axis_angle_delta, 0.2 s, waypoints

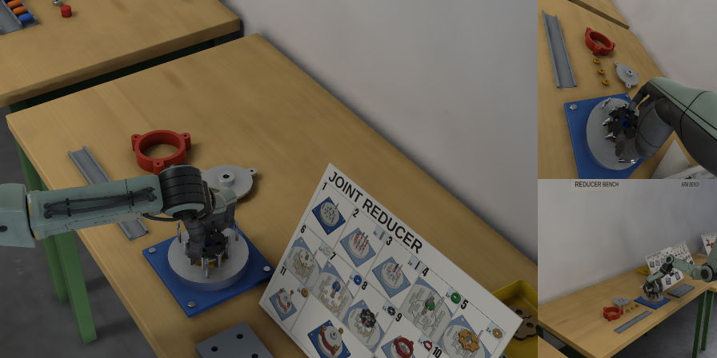R 551 199 885, 0 -1 -100, 36 93 -1, 38, tips 20 17 138, 20 94 139, 8 54 76, -13 51 67. Base. Camera 616 -888 1975, 4 75 -66, 100 -5 0

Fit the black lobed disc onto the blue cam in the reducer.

position: 0.0 0.0 -0.4; rotation: 0.02 0.05 -1.00 0.5; gripper: 2.3; thumb: 0.2 2.1 -0.5; index: 0.3 -2.0 -0.5; middle: 0.0 0.0 0.0; ring: 0.0 0.0 0.0
base: 0.0 0.0 0.0
